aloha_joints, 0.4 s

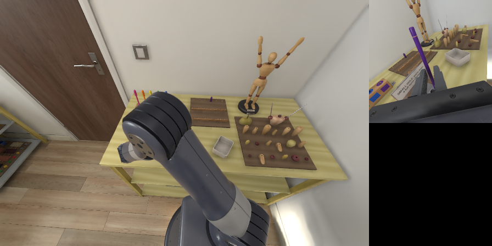R joints -63 46 94 -61 95 145, 383 212 138, 57 -78 -24, -81 -59 0, 17. Torso joints 441. Base. Head 4 50. Camera 17 160 662, 64 4 -76, 7 -100 0
[-1.102, 0.804, 1.649, -1.056, 1.666, 2.537, 0.15, 0.441, 0.000, 0.000, 0.000, 0.070, 0.871]

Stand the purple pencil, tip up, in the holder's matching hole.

[-1.161, 0.894, 1.799, -1.308, 1.682, 2.707, 0.14, 0.441, 0.000, 0.000, 0.000, 0.070, 0.868]
